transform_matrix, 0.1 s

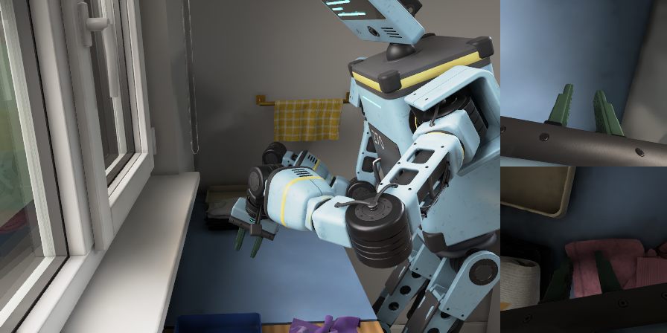R 391 -353 787, 10 -21 -97, -89 -46 1, 32. L 475 162 892, 25 -28 -93, 90 -29 33, 30. Base. Camera 474 1174 1416, -1 -95 -30, -100 2 -3
right matrix: 0.448 -0.889 0.096 0.391 -0.864 -0.458 -0.209 -0.353 0.230 0.011 -0.973 0.787; gripper: 0.032
left matrix: 0.365 0.896 0.253 0.475 0.915 -0.294 -0.278 0.162 -0.175 0.333 -0.927 0.892; gripper: 0.030
base: 0.000 0.000 0.000

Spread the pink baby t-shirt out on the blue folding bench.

right matrix: 0.450 -0.888 0.097 0.391 -0.863 -0.460 -0.209 -0.353 0.230 0.010 -0.973 0.779
left matrix: 0.365 0.896 0.253 0.475 0.914 -0.293 -0.280 0.162 -0.177 0.333 -0.926 0.892
